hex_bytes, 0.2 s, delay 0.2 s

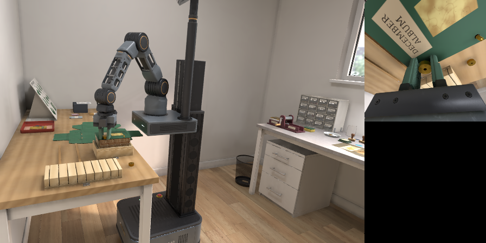R -340 356 1079, 0 100 0, 100 0 5, 22. Base. Camera 460, 2 23 97, 100 -8 0

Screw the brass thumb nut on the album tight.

8007FF8007F480A8129AA800800800
